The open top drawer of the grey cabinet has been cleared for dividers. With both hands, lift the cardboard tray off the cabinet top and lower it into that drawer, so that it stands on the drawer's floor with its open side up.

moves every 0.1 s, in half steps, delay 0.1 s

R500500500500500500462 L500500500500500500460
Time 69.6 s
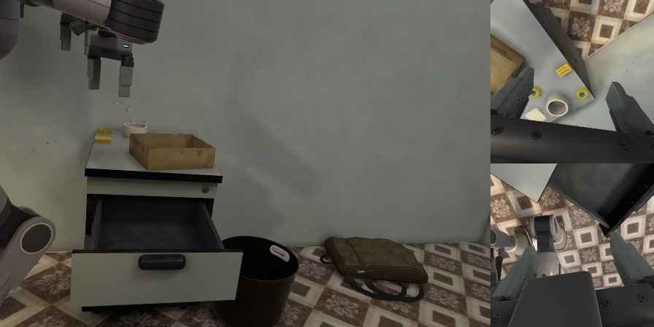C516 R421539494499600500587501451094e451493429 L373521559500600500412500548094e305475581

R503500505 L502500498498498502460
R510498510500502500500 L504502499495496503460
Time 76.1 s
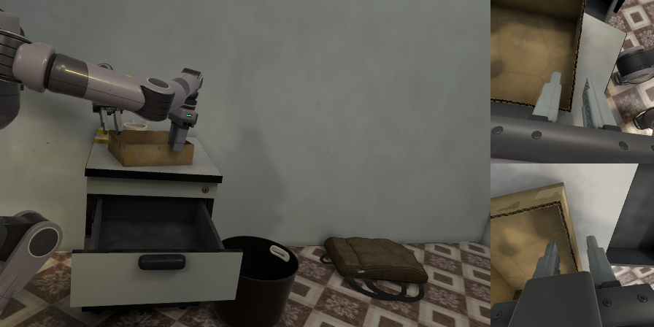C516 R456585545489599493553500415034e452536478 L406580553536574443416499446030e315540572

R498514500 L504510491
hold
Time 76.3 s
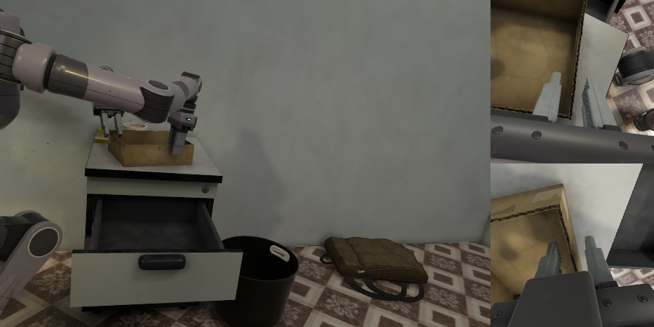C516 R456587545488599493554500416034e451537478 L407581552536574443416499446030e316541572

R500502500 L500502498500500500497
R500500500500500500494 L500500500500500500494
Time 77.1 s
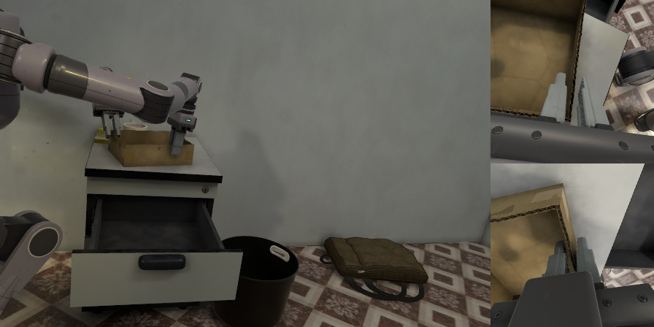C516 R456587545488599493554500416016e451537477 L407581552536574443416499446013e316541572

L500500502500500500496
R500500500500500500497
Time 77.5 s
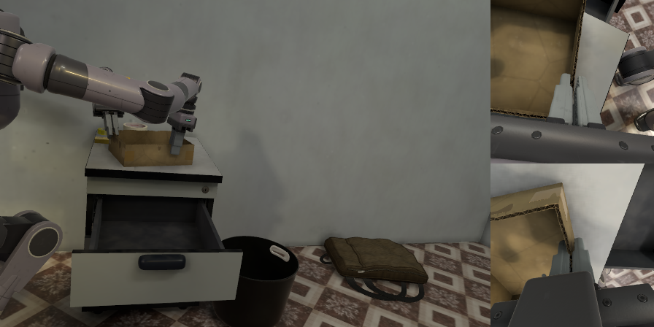C516 R456587545488599493554500416007e451537477 L407581552536574443416500446007e316541572

hold
R500500500500500500497
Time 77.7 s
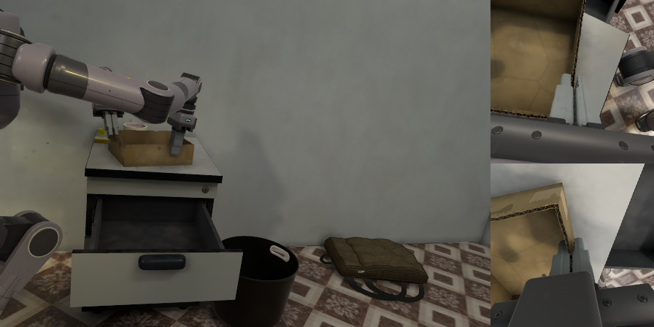C516 R456587545488599493554500416007e451537477 L407581552536574443416500446007e315541572

hold
hold
R500490498 L500490500
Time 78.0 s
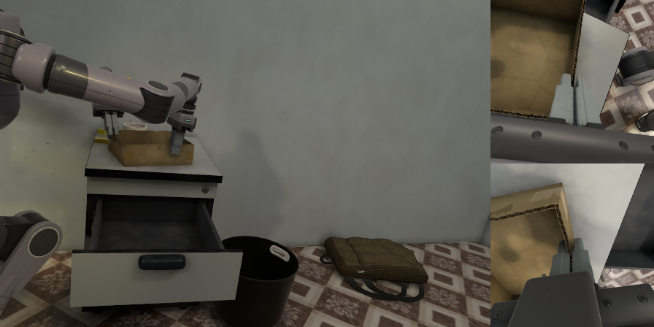C516 R456587545488599493554500416007e451537477 L407581552536574443416500446007e315541572

R499480496 L500478498
R499462485 L498460487
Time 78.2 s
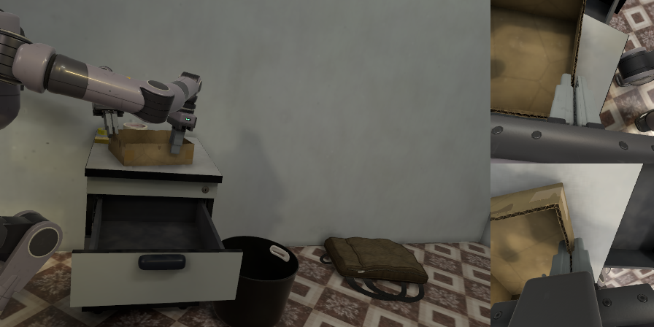C516 R456585545488599493554500416007e452536477 L407579552536574443416500446007e315540572

R495450473 L497450473
R490452445500502500500 L494452448500502500500e494478511
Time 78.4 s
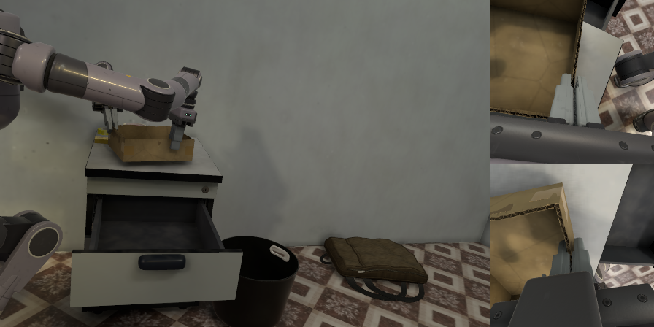C516 R455579542489599493554500416007e453534474 L407573549536574444416500446007e315538574

R485466420500506500500 L490464429500506500500
R482478407500508500500 L489478422500508500500
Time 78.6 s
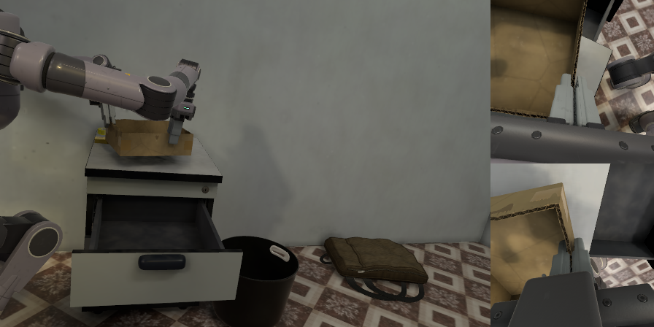C516 R454575533489599494552500414007e455533466 L405569542535574443415500448007e314536575

R480488406500510498500 L486488424500510498500
R478492406503512496500 L488498426503514494500
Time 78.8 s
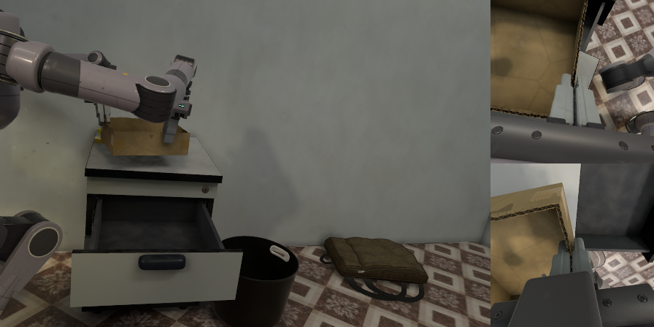C516 R452573523489599495548500412007e456532455 L404568533533574442413501451007e314536575

R478494406504514493500 L488504428504516491500
R476494406504514491500 L488510428504514489500
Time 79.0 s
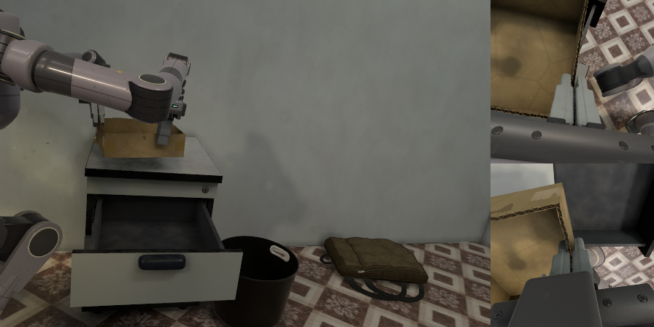C516 R450572513492600497543501410007e456530443 L402568526532574441410504456007e314537574

R475494408504512489500 L488512428505514487500e503508496
R475496408504512489500 L490514427505514487500
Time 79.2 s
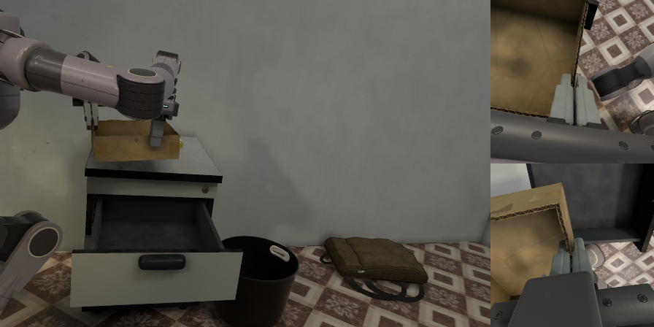C516 R448571502497600499538500408007e453526431 L400570518533574441409509461007e314538574

R477500408504512489500 L494516427505514485500
R481502411504508489500 L497518424505510487500
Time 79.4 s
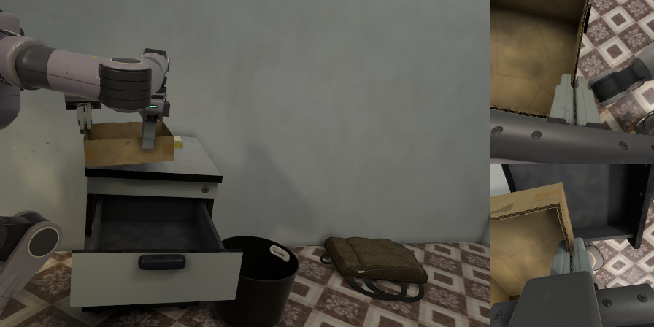C516 R446571492502600501533500406007e448520419 L399571510534573441407515466007e315540573

R486506418504506491500 L499520424504508489500
R492516427505502495500e432458421 L504524427506506491500
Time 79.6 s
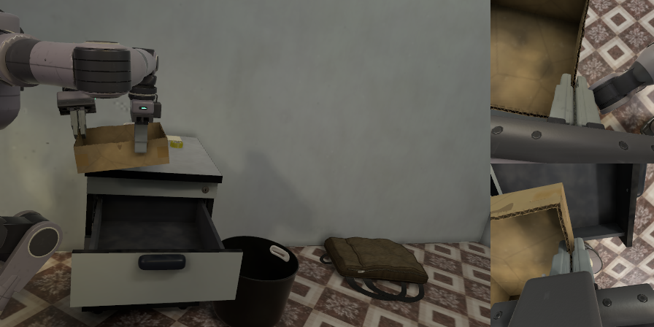C516 R445571483507600503531500405007e441514408 L398574502535573441407519468007e317541571

R496528436505500497500 L509528433505502493500
R499542451506500499500 L511538445505500497500
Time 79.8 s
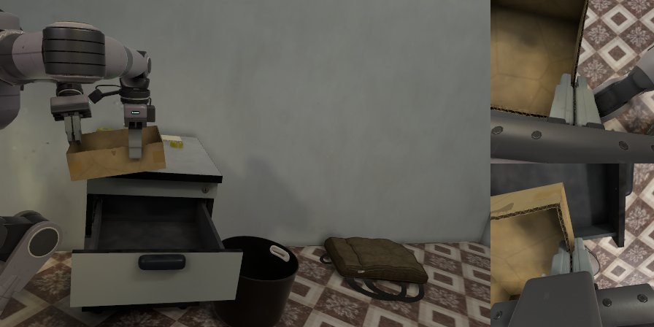C516 R445574475509600504530501405007e433510401 L398577495536574443407522470007e320542568

R501556465506498503500 L510548459504500499500
R502566482507498504500 L511556474506500501500
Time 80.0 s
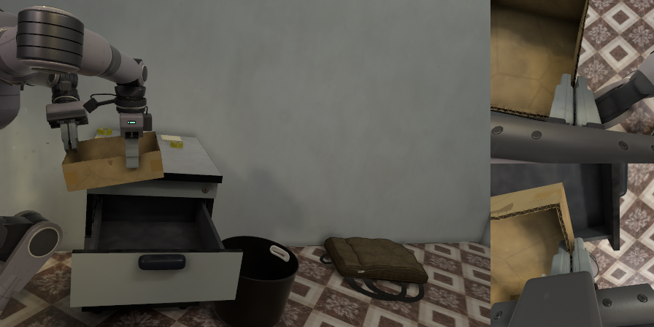C516 R445580470508599506530503405007e428507398 L399582491536575444407522470007e322544566

R501570494507498504500 L511558486508500502500e516512479
R500570502507500504500 L509560494508500502500e512514482
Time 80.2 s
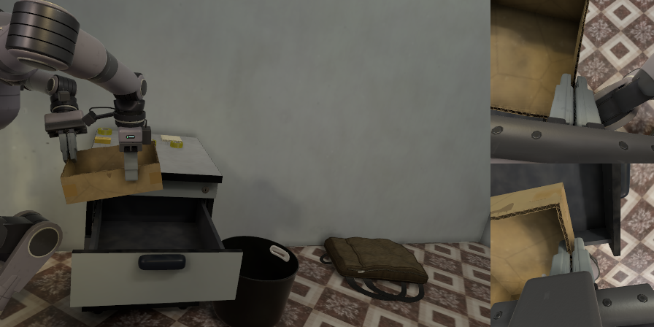C516 R446587469507599509530506405007e428507397 L399589490535577446407522471007e323545564

R501570506507500504500 L509562498506502499500e507520483
R500568508508498502500 L508560500506502499500
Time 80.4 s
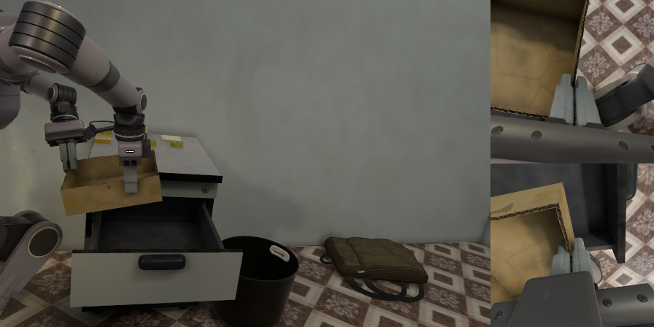C516 R446595469506599511530509405007e430508399 L400595490534578448407522472007e323547562

R500564508506498501500 L508556500506500501500
R499554506504500503500 L508546500
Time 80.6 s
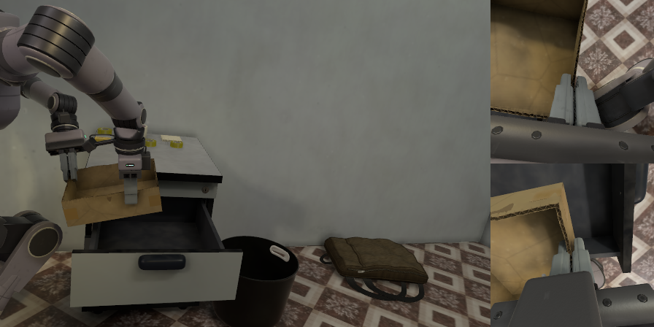C516 R447602470506599513530511405007e433509401 L400601490534580450407522472007e324549561

R499542506 L507536497
R499528506502498500500 L507524497
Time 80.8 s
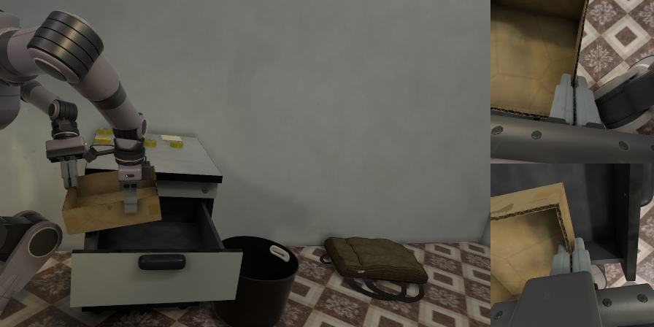C516 R447606470505599514530512405007e435510403 L400606491534580450407522472007e324552560

R499520506 L505516497
R497514506 L505512497
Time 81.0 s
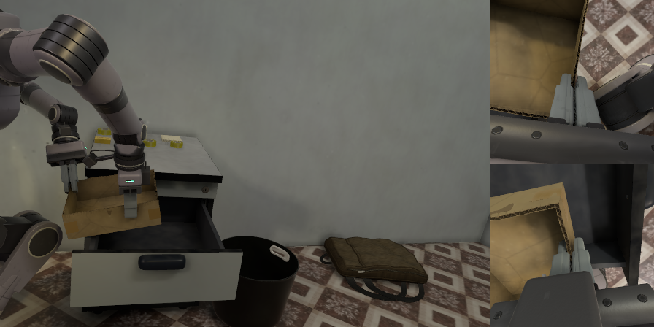C516 R447608470505599514530512405007e436511404 L400607491534580450407522472007e323553559

R497512504 L505510495
R497508504 L505506495
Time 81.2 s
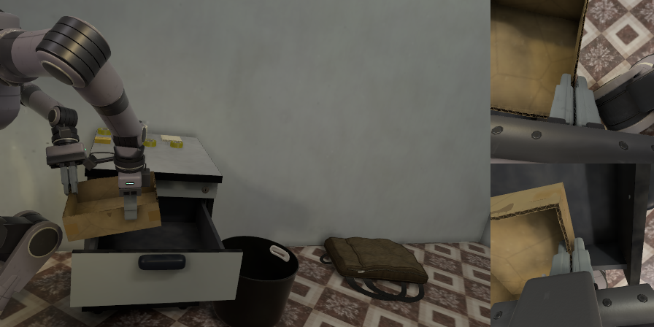C516 R447609470505599514530512405007e436511404 L401609491534580450407522472007e323553559

hold
R497504504
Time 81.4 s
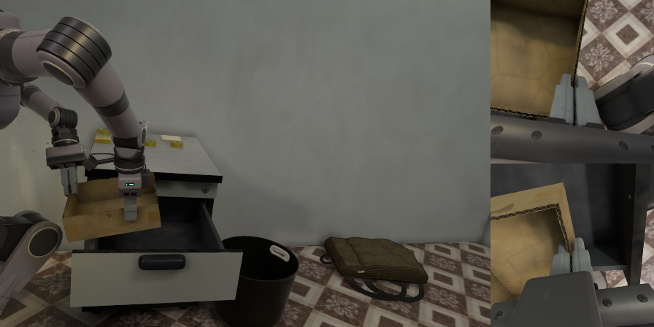C516 R447609470505599514530512405007e437511404 L401609491534580450407522472007e323553559

hold
L505500497500500498513
hold
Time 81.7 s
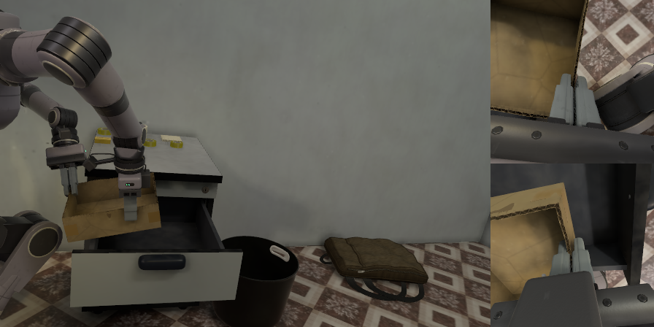C516 R447609470505599514530512405007e437511404 L401609491534580451407522472007e323553559

hold
hold
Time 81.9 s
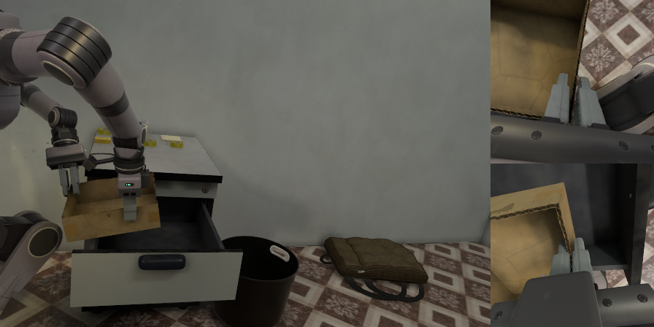C516 R446610470505599515530513406007e437511404 L401609490535580450407523472020e324553559

L500500500
L495490507
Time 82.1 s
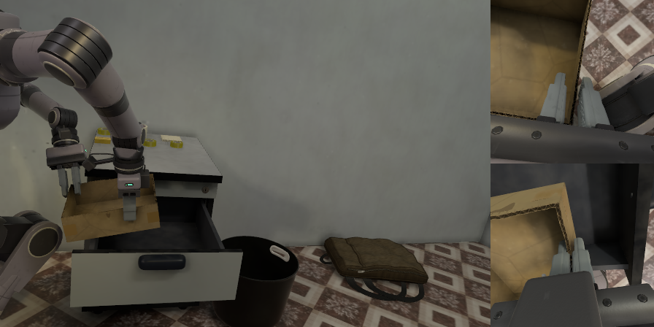C516 R446610470505599515530513406007e437512404 L401609490534580450407523472020e324553559

L489476516
L483460523
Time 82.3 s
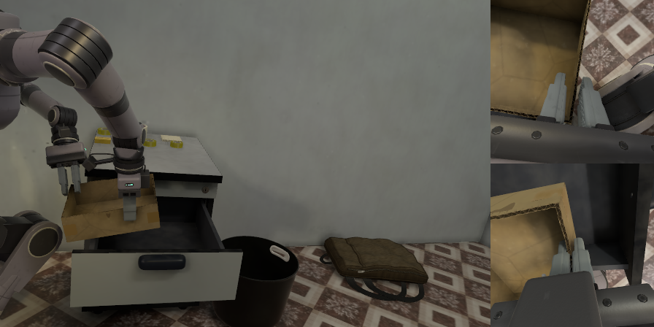C516 R446610470504599515530513406007e437512404 L400606492534580451407523472020e322552561

L478448528e483468535
L475440534e478462540
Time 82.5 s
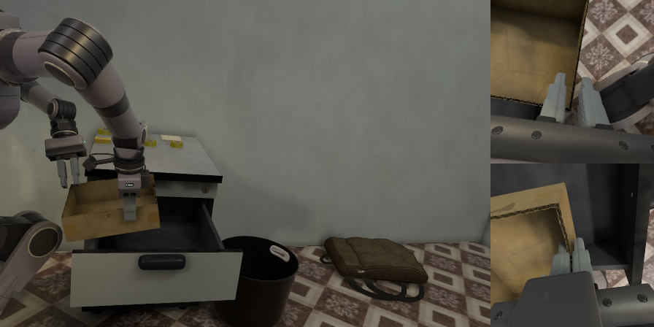C516 R446610470504599515530513406007e437512404 L397601495535580451407523472020e320549565

L475436536500500502527e476462538
L475440532
